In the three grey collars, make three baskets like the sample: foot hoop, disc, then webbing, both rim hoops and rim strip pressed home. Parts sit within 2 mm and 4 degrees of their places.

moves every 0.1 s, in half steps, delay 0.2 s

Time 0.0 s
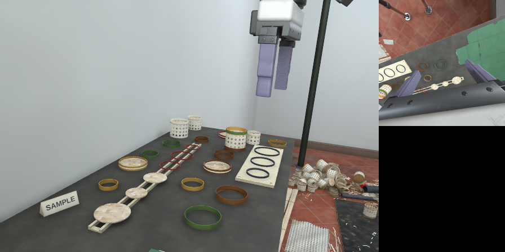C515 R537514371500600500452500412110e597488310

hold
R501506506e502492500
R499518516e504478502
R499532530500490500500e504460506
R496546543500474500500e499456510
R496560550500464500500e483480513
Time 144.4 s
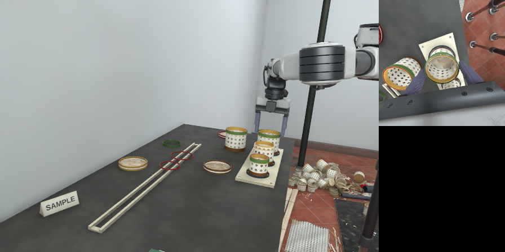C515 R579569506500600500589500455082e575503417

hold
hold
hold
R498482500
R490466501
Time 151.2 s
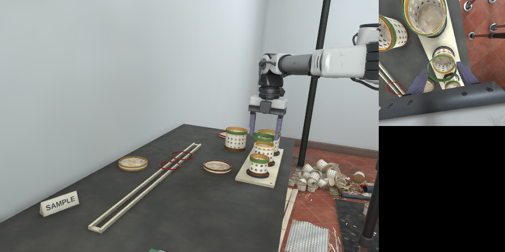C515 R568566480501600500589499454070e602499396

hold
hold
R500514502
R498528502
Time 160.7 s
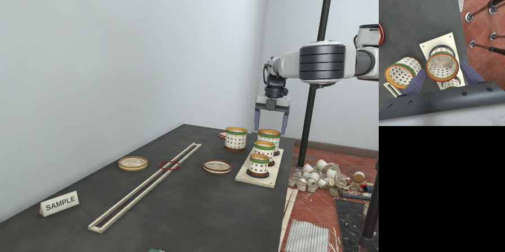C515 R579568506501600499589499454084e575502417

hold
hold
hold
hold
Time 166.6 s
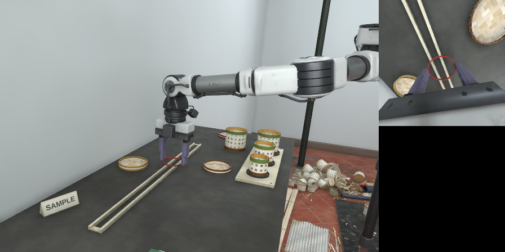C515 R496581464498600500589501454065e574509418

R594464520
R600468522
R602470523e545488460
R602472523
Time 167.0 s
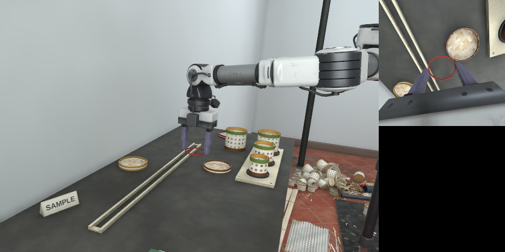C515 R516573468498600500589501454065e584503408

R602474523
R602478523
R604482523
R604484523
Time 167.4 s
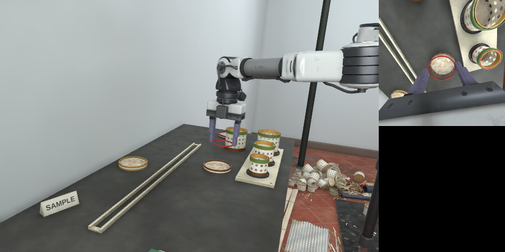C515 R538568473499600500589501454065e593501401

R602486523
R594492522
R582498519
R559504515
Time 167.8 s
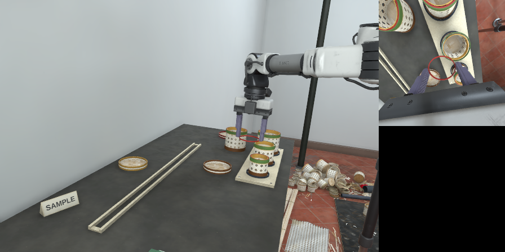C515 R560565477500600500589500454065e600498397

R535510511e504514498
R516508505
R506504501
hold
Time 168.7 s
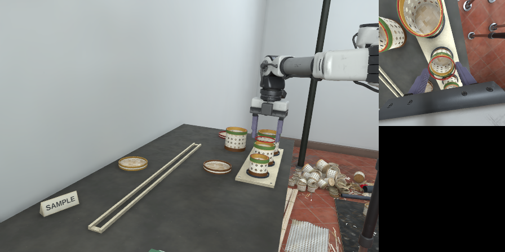C515 R569567479501600500589499454065e601500396

R498514500500500500507
R500508500
hold
hold
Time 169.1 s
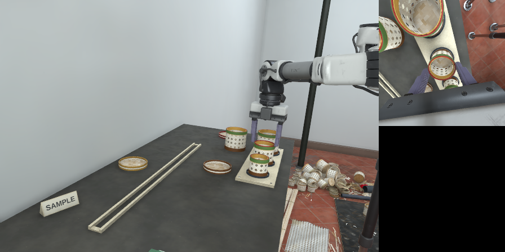C515 R568570479501600500589499454065e601502396

hold
R500494500
R500490500500500500483
hold
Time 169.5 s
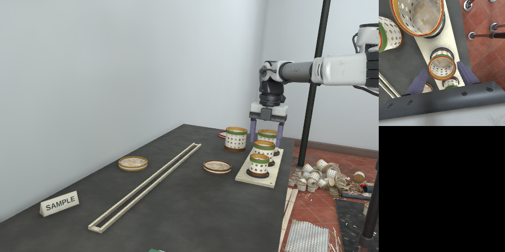C515 R568570479501600500589499454072e601502396

hold
hold
hold
hold
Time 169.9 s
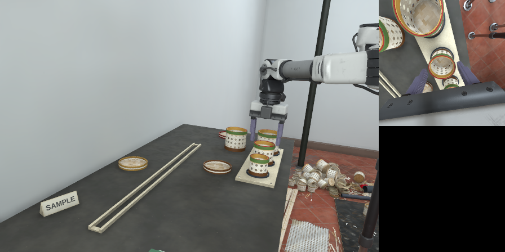C515 R568569479501600500589499454061e601501396

hold
R500506500
R500512500
R500516500
R500520500
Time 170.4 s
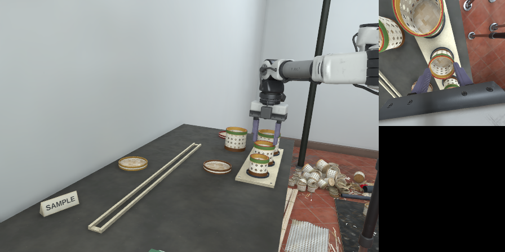C515 R568570479501600500589499454055e601501396

R500522500
hold
hold
R500492500
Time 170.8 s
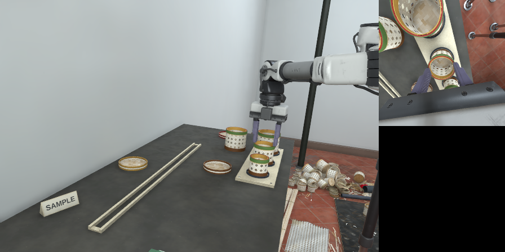C515 R569570479500600500589500454055e601501396

R500460500500500498540
R504426498500500500540
R512408495502500500540
R517408491500500500540e525460488
R519416490500500500540
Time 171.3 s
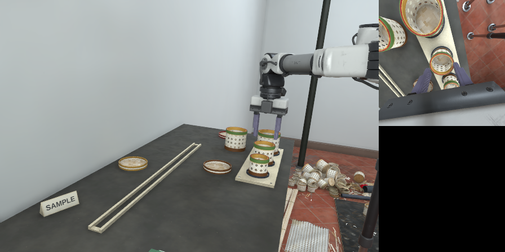C515 R569560479501600500589499454055e603494395

R517436493500500500540
R514460495
R506480498
hold
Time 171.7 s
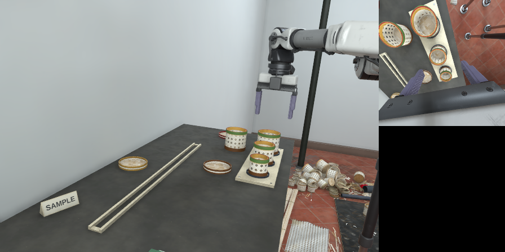C515 R573544478501600500589500454095e607488394

hold
hold
hold
hold
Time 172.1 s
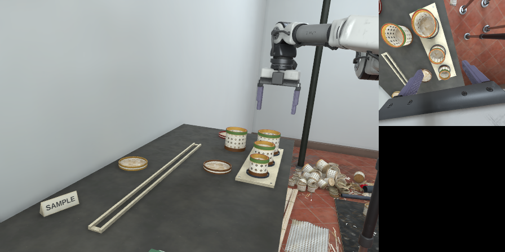C515 R573543478501600500589499454095e608488394

hold
hold
hold
hold
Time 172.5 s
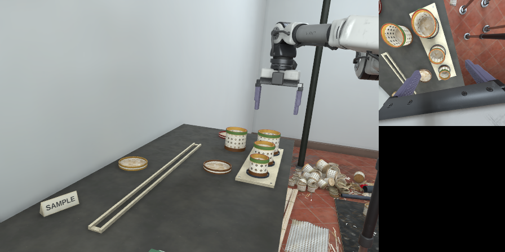C515 R573543478501600500589499454109e607488394

hold
hold
hold
hold
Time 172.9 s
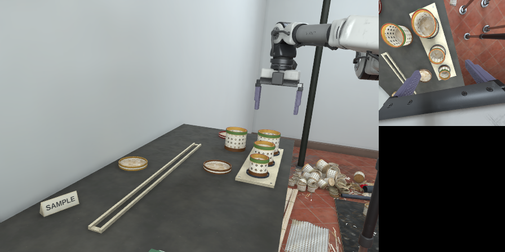C515 R573543478501600500589499454109e607488394

hold
hold
hold
hold
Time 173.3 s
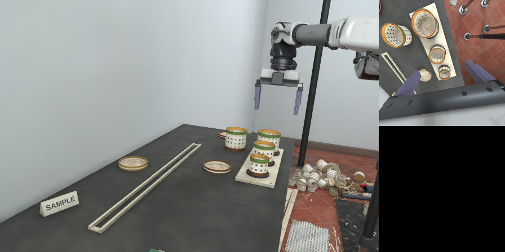C515 R573543478501600500589499454109e607488394

done
